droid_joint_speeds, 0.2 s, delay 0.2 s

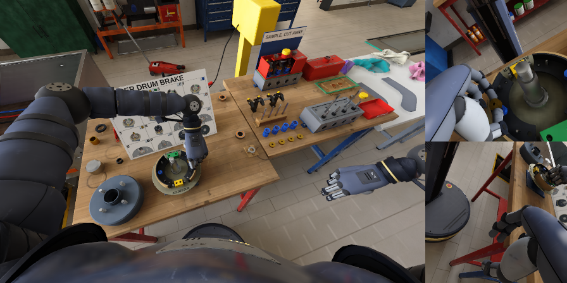R joints 76 97 -100 115 121 -67 -97, 290 -379 986, 0 0 -100, -18 98 0, 36, tips 15 21 124, 24 72 126, 6 72 125, -10 40 66, -21 39 59. L joints 81 28 -107 90 118 -83 -99, 389 111 945, -7 16 -99, 93 38 0, 5, tips 18 -32 106, 18 -60 108, 7 -44 67, -10 -41 59, -21 -41 53. Torso joints 801. Base. Head 4 56. Camera 121 5 1500, 56 4 -83, 7 -100 0

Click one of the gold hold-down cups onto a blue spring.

[0.00, 0.00, -0.01, -0.02, 0.01, 0.00, -0.02, 0.62, 0.000, 0.000, 0.000, 0.000, 0.000, 0.000, 0.000, 0.000, 0.000, 0.000, 0.000, 0.000, 0.000, 0.000, 0.000, -0.08, 0.19, 0.06, 0.04, 0.18, 0.15, -0.42, 0.97, 0.000, 0.000, 0.000, 0.000, 0.000, 0.000, 0.000, 0.000, 0.000, 0.000, 0.000, 0.000, 0.000, 0.000, 0.000, 0.002, 0.000, 0.000, 0.00, 0.00, 0.00]
